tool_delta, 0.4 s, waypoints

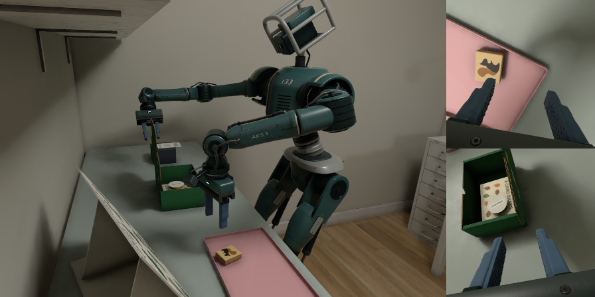R -292 352 1251, 22 71 -67, -96 4 -27, 40. L -12 430 737, 1 100 1, -53 0 85, 63. Base. Camera 532, 0 30 95, 100 -2 0

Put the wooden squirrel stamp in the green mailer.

R500500500 L493449508500500492500 B499500500
